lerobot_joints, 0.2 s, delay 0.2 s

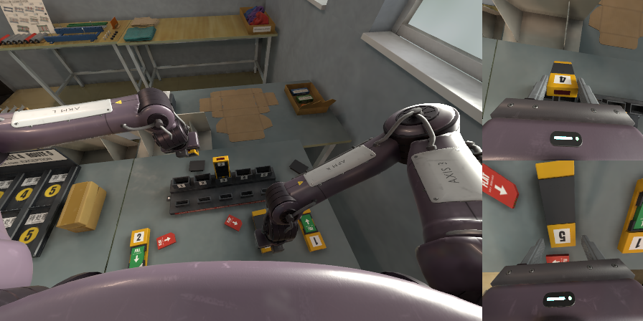R joints 86 24 -128 126 -58 -25 -6, 250 -98 899, 0 0 -100, 21 -98 0, 74. L joints 95 47 -102 112 -74 -31 -15, 540 204 1061, 50 13 -86, 22 -98 -2, 57. Torso joints 851. Base. Head 0 54. Camera 130 1 1552, 58 0 -81, 0 -100 0
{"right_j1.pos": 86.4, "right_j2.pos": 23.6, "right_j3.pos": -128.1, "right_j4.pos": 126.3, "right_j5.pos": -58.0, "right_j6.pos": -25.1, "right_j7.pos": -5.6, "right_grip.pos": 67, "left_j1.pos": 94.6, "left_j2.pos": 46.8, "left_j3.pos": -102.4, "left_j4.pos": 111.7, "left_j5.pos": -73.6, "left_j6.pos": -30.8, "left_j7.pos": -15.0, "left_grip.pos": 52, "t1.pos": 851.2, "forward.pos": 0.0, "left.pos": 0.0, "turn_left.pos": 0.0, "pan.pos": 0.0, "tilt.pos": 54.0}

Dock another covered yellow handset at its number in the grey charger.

{"right_j1.pos": 86.4, "right_j2.pos": 23.6, "right_j3.pos": -128.1, "right_j4.pos": 126.4, "right_j5.pos": -58.0, "right_j6.pos": -25.1, "right_j7.pos": -5.5, "right_grip.pos": 67, "left_j1.pos": 104.7, "left_j2.pos": 22.5, "left_j3.pos": -110.0, "left_j4.pos": 89.5, "left_j5.pos": -73.2, "left_j6.pos": -2.6, "left_j7.pos": -12.7, "left_grip.pos": 44, "t1.pos": 850.9, "forward.pos": 0.0, "left.pos": 0.0, "turn_left.pos": 0.0, "pan.pos": 0.0, "tilt.pos": 54.0}
